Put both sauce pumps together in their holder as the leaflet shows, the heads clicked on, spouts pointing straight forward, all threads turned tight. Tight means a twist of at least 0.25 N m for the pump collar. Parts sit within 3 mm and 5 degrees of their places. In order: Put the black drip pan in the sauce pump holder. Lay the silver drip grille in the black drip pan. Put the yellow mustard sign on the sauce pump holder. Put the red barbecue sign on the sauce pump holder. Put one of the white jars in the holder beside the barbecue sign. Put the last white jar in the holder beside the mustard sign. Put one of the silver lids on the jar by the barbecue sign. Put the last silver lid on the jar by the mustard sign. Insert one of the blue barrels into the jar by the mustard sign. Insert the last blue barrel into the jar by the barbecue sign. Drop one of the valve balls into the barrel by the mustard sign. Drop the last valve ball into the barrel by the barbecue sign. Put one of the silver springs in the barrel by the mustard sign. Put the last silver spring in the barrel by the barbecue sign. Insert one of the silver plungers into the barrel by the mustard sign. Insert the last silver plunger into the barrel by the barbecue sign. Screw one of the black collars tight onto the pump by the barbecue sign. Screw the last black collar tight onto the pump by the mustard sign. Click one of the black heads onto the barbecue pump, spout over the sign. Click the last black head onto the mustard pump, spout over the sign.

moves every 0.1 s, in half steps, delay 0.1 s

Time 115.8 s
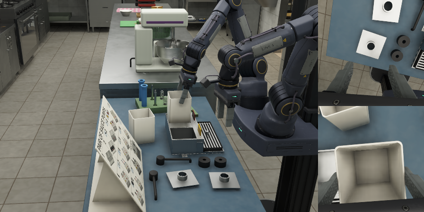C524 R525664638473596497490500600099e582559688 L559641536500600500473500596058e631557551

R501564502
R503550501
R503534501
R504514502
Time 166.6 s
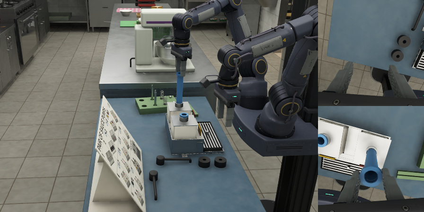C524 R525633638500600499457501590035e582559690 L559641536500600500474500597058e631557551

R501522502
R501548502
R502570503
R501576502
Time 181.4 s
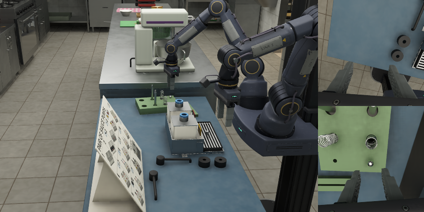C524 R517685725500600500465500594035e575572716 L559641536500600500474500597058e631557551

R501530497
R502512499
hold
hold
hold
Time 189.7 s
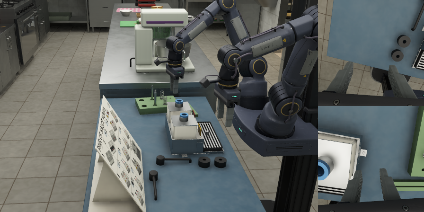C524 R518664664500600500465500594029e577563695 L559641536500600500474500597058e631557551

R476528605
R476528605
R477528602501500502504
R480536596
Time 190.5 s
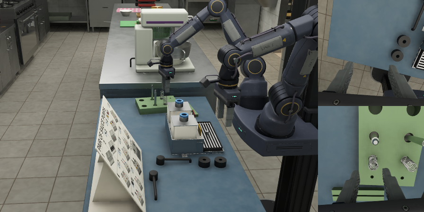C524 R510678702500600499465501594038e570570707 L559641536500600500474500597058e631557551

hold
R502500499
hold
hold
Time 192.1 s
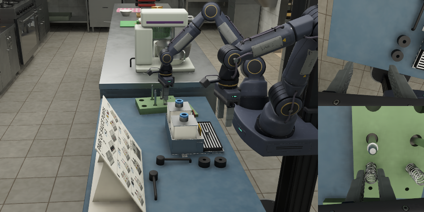C524 R509689702500600500466500594020e565575708 L559641536500600500474500597058e631557551

hold
hold
hold
R502474499
R502448499
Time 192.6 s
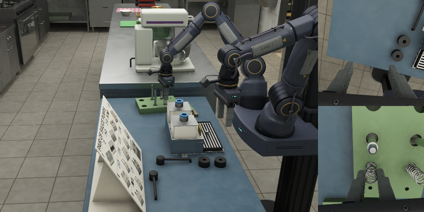C524 R509689702500600500466500594019e565575708 L559641536500600500474500597058e631557551

R502430499
R501426502
R500424500
R502424499
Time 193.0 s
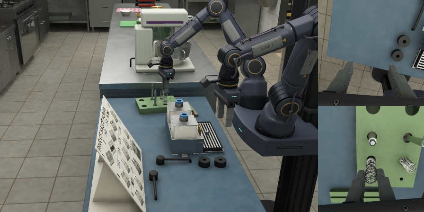C524 R509677702500600500466500594019e571570707 L559641536500600500474500597058e631557551

R505422492
R504420484
R507422465
R512430449500498500500
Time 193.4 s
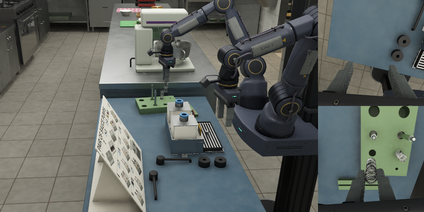C524 R510661701500600500466500594019e579565707 L559641536500600500474500597058e631557551

R516444425
R519458407500498500500
R522474396500496500500
R523484393
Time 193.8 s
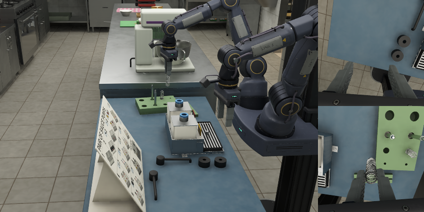C524 R512649686500600500464500593019e584562703 L559641536500600500474501597058e631557551

R523490391
R522490389499498498500
R523490386499496498500
R523488386498496501500
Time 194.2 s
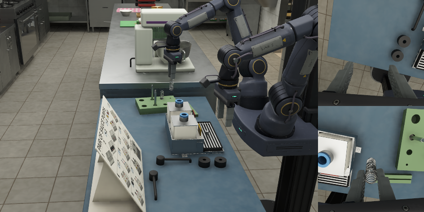C524 R517646664500600500463500593019e582561697 L559641536500600500474501597058e631557551

R524488388498496501500
R524488388
R524490388500496500500
R524490388
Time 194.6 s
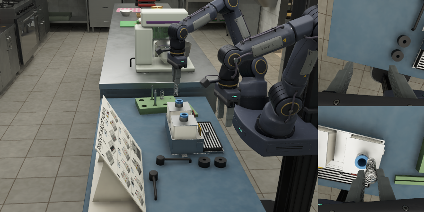C524 R521644640500600500461500592019e578561688 L559641536500600500474500597058e631557551

R524490388e472514442
R522490392498498501500
R522490392498496501500
R521496399
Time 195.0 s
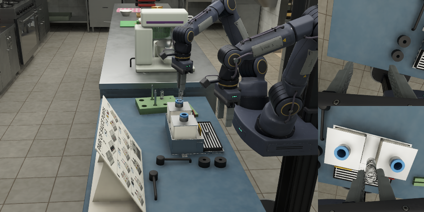C524 R525642617500600500459500591019e573563676 L559641536500600500474500597058e631557551

R516514432500498500500
R509528464
R504522491
hold
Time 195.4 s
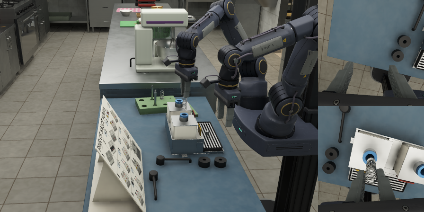C524 R528645601500600501457499590019e570567665 L559641536500600500474500597058e631557551

R502500503
hold
hold
hold
R502508503497500499500
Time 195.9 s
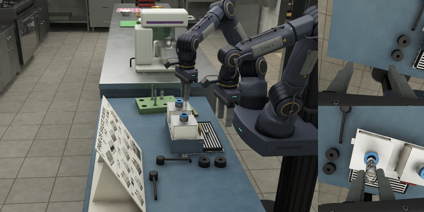C524 R528646601500600500457500590019e570567665 L559641536500600500474500597058e631557551

R502518503
R500520504
R502516503
R501508502
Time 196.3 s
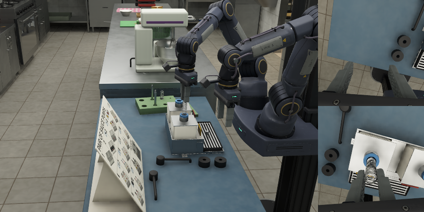C524 R528650601500600499457501590019e569568665 L559641536500600500474500597058e631557551

hold
hold
hold
R502520503
R501542502
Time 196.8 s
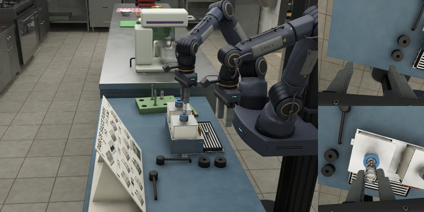C524 R528650601500600499457501590019e569568665 L559641536500600500474500597058e631557551

R501556502
R501554502
R502542503
R502528503
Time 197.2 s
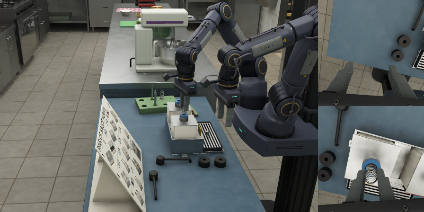C524 R528660601500600499457501590019e566570662 L559641536500600500474500597058e631557551

R501514502
R503504501
hold
hold
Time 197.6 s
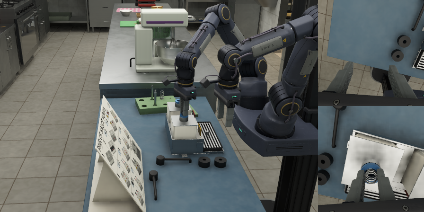C524 R528665601500600499457501590019e565571662 L559641536500600500474500597058e631557551

hold
R502498503500500500511
hold
hold
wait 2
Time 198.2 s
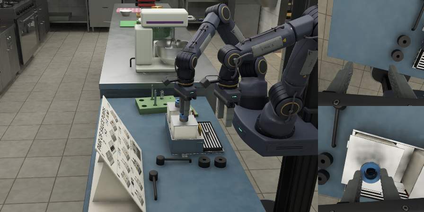C524 R528665601500600499457501590030e565571662 L559641536500600500474500597058e631557551

hold
hold
hold
R501472502
R500446507
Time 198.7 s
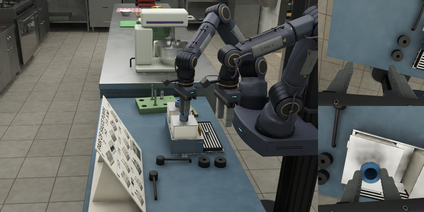C524 R528664601500600499457501590030e565571662 L559641536500600500474500597058e631557551

R496438533
R489454564
R483482594500502500500
R480506607
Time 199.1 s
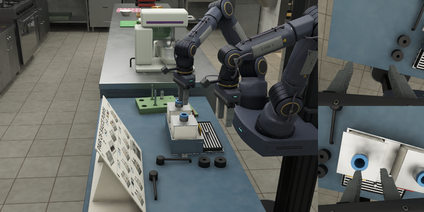C524 R526654610500600499457501590030e569567668 L559641536500600500474500597058e631557551

R480518612500502500500
R480520612500504500503
R480520612
R480520612
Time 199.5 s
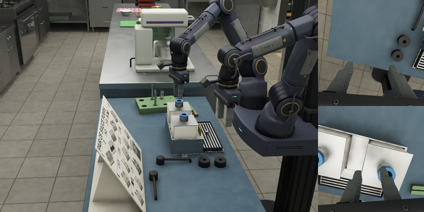C524 R522657632500600499459501591031e571564682 L559641536500600500474500597058e631557551

R481520609501502502500
R480520612
R481520613502504499500
R481520609
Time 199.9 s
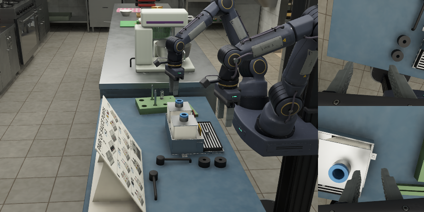C524 R518662655499600499460501592033e574564692 L559641536500600500474500597058e631557551

R480520607500502500503
R481520609501502502500
R480520612
R480520612500502500500
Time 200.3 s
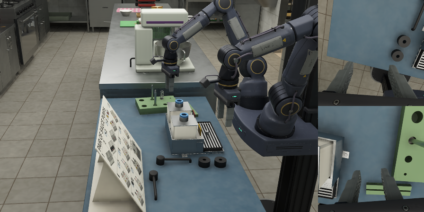C524 R514666678500600499462500593034e575565700 L559641536500600500474500597058e631557551

R479520613500504500500
R481520609
R480520607
R480520607501502502500
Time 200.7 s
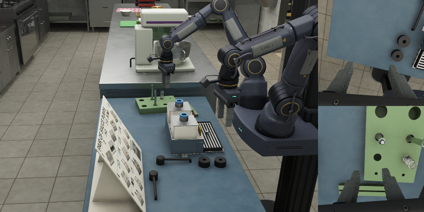C524 R509671700500600499464501593036e574568707 L559641536500600500474500597058e631557551

R481526605501504502500
R484534591
R490544557
R497546523
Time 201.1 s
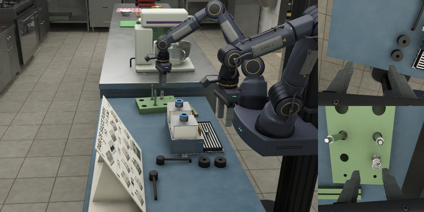C524 R505677721500600499465501594036e571573714 L559641536500600500474500597058e631557551

R502530503
hold
R502498499
hold
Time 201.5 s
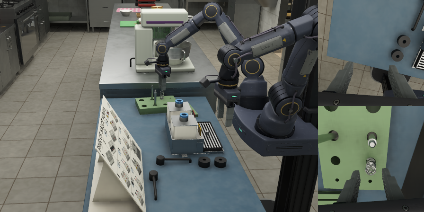C524 R505682722500600499465500594036e568577716 L559641536500600500474500597058e631557551

hold
hold
hold
R501498497
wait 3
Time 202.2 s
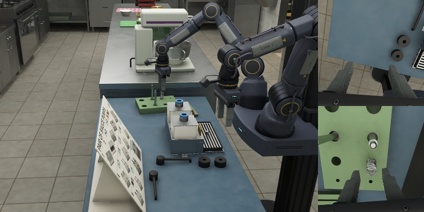C524 R505682721499600500465500594036e568576715 L559641536500600500474500597058e631557551

R503514501
R503528501
R503534501
R501528502
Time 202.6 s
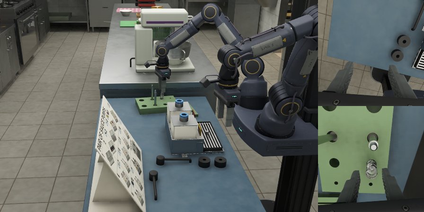C524 R505686721500600500465500594036e566578716 L559641536500600500474500597058e631557551

R503518501
hold
hold
R502496499500500500472
R502498499
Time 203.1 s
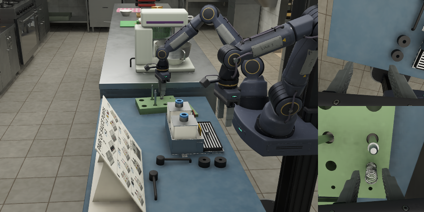C524 R505689722500600500465500594036e564580716 L559641536500600500474500597058e631557551

hold
hold
hold
hold
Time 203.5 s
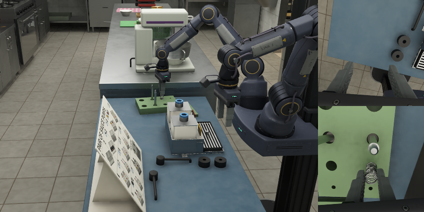C524 R505689722500600500465500594019e564580716 L559641536500600500474500597058e631557551

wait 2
R503474501
R502448499
R502430499
R502430492
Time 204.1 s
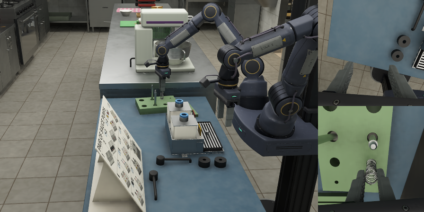C524 R505683722499600500465500594019e567577716 L559641536500600500474500597058e631557551

R510436462
R518446429
R525454409
R526458403
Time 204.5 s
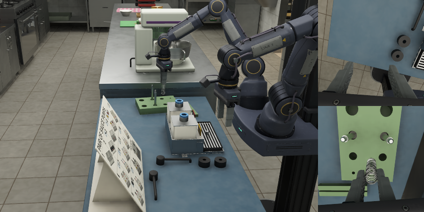C524 R507670712499600500465500594019e573571712 L559641536500600500474501597058e631557551

R526458399
R525460401
R526460399
R527458400
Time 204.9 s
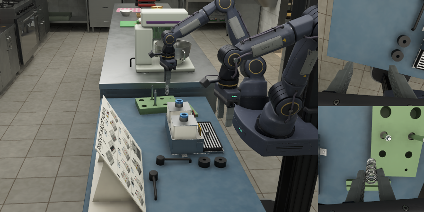C524 R512662691499600500465500594019e578565706 L559641536500600500474501597058e631557551

R526458399
R526458399
R527460400
R526460403
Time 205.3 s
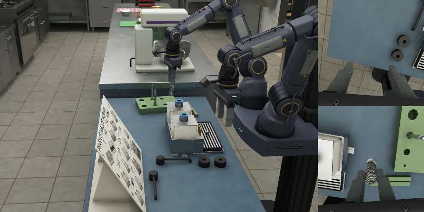C524 R517654670499600500465500594019e582562700 L559641536500600500474500597058e631557551

R525460401e496496477
R525460401
R523462405
R524468411
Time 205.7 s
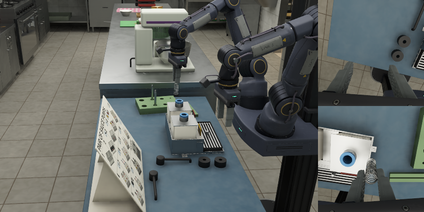C524 R522646650500600500465500594019e581560695 L559641536500600500474500597058e631557551

R519494438
R509520469
R504522491
hold
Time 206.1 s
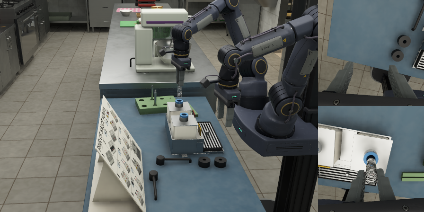C524 R524646638500600500465500594019e579561689 L559641536500600500474500597058e631557551

hold
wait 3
R502498503
hold
R502500503
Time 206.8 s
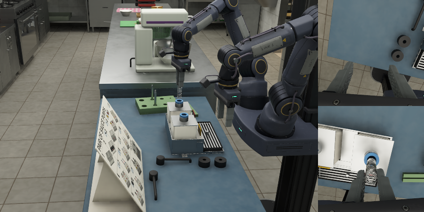C524 R525646638500600500465500594019e579561689 L559641536500600500474500597058e631557551

hold
hold
R503508501
R503518501497500499500
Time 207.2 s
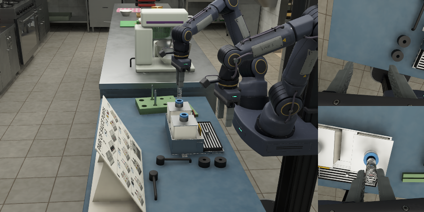C524 R525646639500600500465500594019e579561689 L559641536500600500474500597058e631557551

R501520502
R501516502
hold
hold
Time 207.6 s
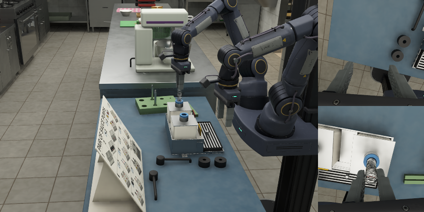C524 R525650638500600498465501594019e577561689 L559641536500600500474500597058e631557551

hold
R502520503
R501542502
R501556502
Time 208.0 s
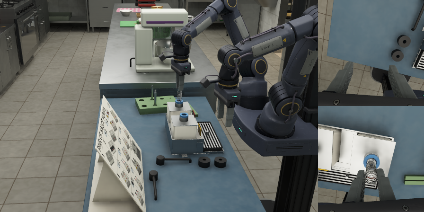C524 R525652639500600498465501594019e577562689 L559641536500600500474500597058e631557551

R503554501
R503542501
R503530501
hold
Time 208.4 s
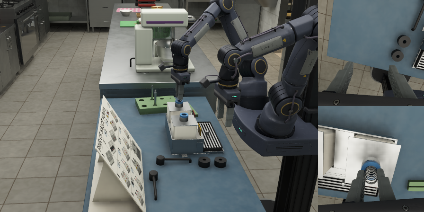C524 R525663639500600499465501594019e573564687 L559641536500600500474500597058e631557551

R501504502
hold
hold
R503498501500500500511
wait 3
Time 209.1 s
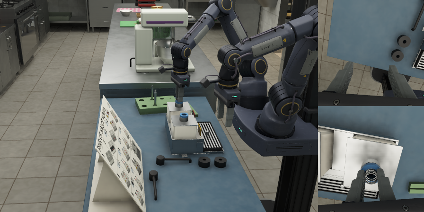C524 R525665639500600499465501594019e572564686 L559641536500600500474500597058e631557551

hold
hold
hold
hold
R499474505
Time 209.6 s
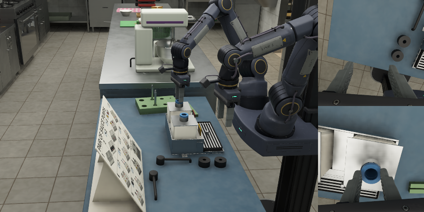C524 R525665638500600499465501594030e572564686 L559641536500600500474500597058e631557551

R495452515
R481458546
R467482578
R457502596
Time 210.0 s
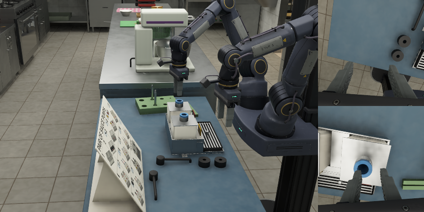C524 R522658645500600499465501594030e575563689 L559641536500600500474500597058e631557551

R454510599
R454512602503500501500
R455512601
R456512598
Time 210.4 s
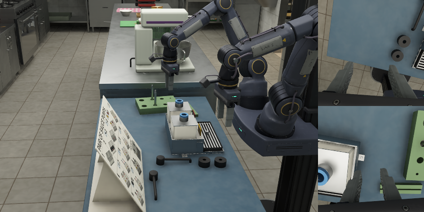C524 R512660665500600499465501594030e574564697 L559641536500600500474500597058e631557551

R455512601
R454512599
R456514598501500502503
R459520592
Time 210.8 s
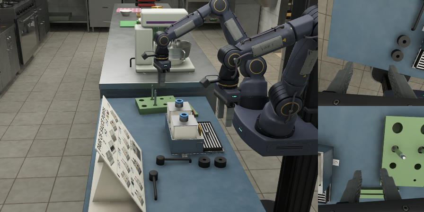C524 R502663685500600499465501594030e571568702 L559641536500600500474500597058e631557551

R465528581
R478538553
R492542521
R501528502
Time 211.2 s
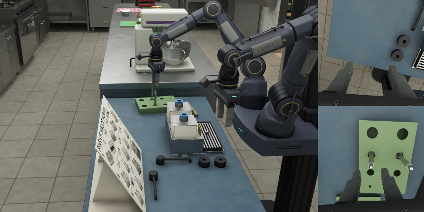C524 R496669699500600499465501594033e566574707 L559641536500600500474500597058e631557551

hold
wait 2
R502498499
hold
R502498499
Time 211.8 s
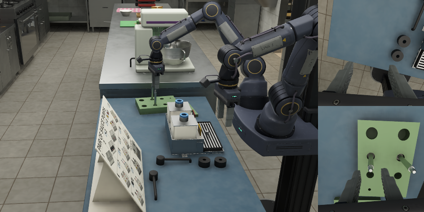C524 R496672699500600500465500594033e564575707 L559641536500600500474500597058e631557551

R501498497
hold
R502498499
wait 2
R503514501500502500500
R503530501
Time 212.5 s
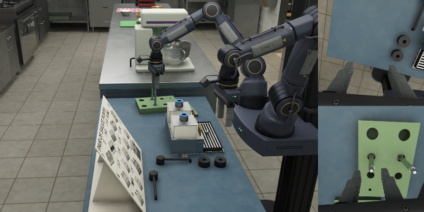C524 R496672699499600500465500594033e564575707 L559641536500600500474500597058e631557551

R501540502
R500540500
R502538499
R503534501
